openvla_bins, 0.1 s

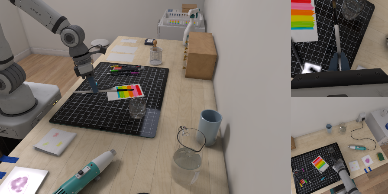R -210 -33 856, 25 85 46, 26 40 -88, 8. Camera 590, 1 -82 -57

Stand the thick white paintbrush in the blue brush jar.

138 121 117 118 119 126 0
